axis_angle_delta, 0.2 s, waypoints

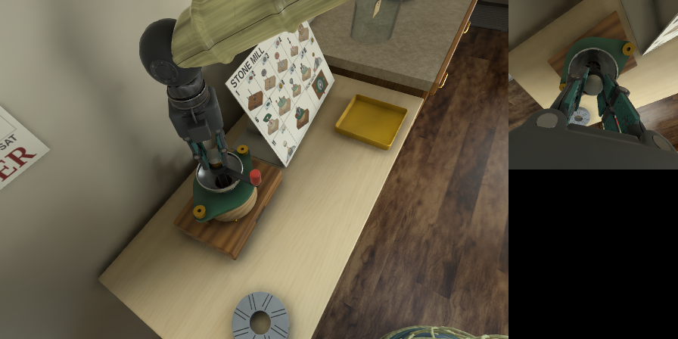R 846 -24 232, 0 -1 -100, -66 -75 1, 27. Camera 526 183 675, 41 -41 -82, -80 -58 -12

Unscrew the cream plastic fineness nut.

position: 0.1 0.0 -0.1; rotation: 0.01 0.01 1.00 29.6; gripper: 2.2
